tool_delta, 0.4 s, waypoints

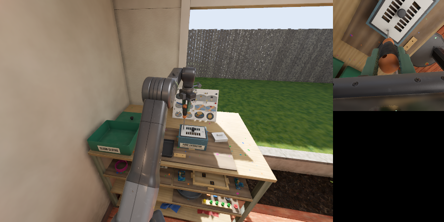R 128 426 738, -1 100 -2, 54 -1 -84, 33. Camera 1577, 0 52 86, 100 0 0

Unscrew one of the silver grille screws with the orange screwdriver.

R498504500501499609490
